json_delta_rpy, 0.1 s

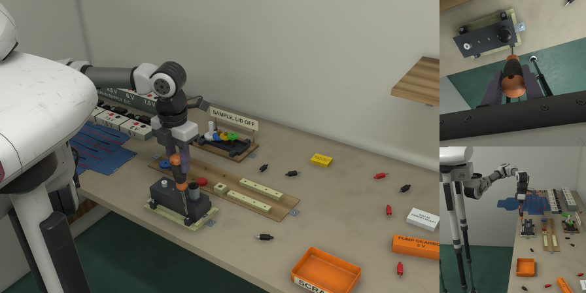R 565 -75 203, -1 -1 -100, -19 -98 1, 31. Camera -229 -677 892, 72 44 -55, 49 -87 -6

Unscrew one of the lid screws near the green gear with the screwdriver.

{"arm": {"position": {"x": -0.3, "y": -1.0, "z": 0.0}, "rotation": {"roll": 0.0, "pitch": 0.0, "yaw": 12.9}, "grip": 0.20}}
